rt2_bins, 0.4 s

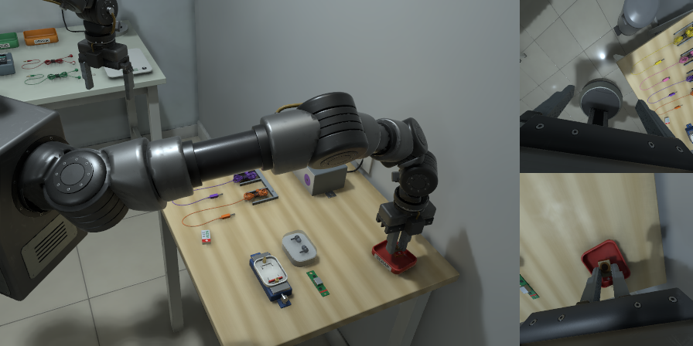R 471 -718 42, 0 0 -100, 65 -76 0, 19. L 525 51 224, 0 0 -100, 0 -100 0, 110. Camera -370 -696 836, 74 28 -61, 38 -93 4

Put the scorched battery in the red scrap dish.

0 128 128 118 128 128 128 222 128 128 128 128 128 128 0
